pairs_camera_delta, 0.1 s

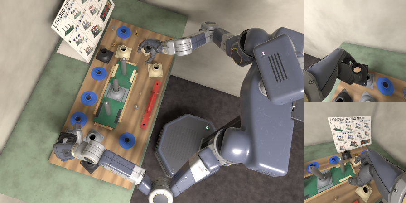R -44 -218 1254, -52 50 69, -49 -84 24, 36, tips 15 12 125, 15 81 126, 6 44 74, -10 40 66, -21 39 59. L -382 173 1133, -27 -17 95, 93 -31 21, 20, tips 15 -19 124, 15 -65 125, 6 -44 67, -10 -40 59, -21 -40 54. Base. Camera 1343, 10 -32 -94

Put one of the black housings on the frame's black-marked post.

R: position x=+22 y=-45 z=+9 rotation rx=-0.2 ry=+1.7 rz=+4.5 grip=-1 thumb thumb_x=+0 thumb_y=+0 thumb_z=+0 index index_x=+0 index_y=+0 index_z=+0 middle middle_x=+0 middle_y=+0 middle_z=+0 ring ring_x=+0 ring_y=+0 ring_z=+0 little little_x=+0 little_y=+0 little_z=+0 | L: position x=+34 y=-39 z=-11 rotation rx=-0.2 ry=+0.8 rz=+0.6 grip=-15 thumb thumb_x=+1 thumb_y=-18 thumb_z=-4 index index_x=+2 index_y=+17 index_z=-5 middle middle_x=+0 middle_y=+0 middle_z=-3 ring ring_x=+0 ring_y=-1 ring_z=-2 little little_x=+0 little_y=-1 little_z=-2 | base forward=+0 left=+0 turn_left=+0.0
